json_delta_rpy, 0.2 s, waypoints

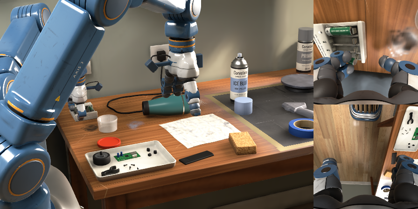R 447 20 295, 0 0 -100, 0 100 0, 115, tips 0 -72 116, 15 70 117, -15 70 117. L 321 700 41, 0 17 -99, 1 -99 -17, 50, tips 0 37 109, 15 -36 110, -15 -36 110. Camera 5 -1050 712, 31 88 -35, 94 -34 -3

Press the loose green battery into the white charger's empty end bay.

{"right": {"position": {"x": -0.3, "y": -0.2, "z": 0.4}}, "left": {"position": {"x": 0.1, "y": 3.4, "z": -3.3}, "rotation": {"roll": -1.2, "pitch": -0.1, "yaw": 0.0}, "thumb": {"thumb_x": 0.0, "thumb_y": -0.5, "thumb_z": -0.9}, "index": {"index_x": 0.0, "index_y": -0.3, "index_z": 0.1}, "middle": {"middle_x": 0.0, "middle_y": -0.3, "middle_z": 0.1}}}
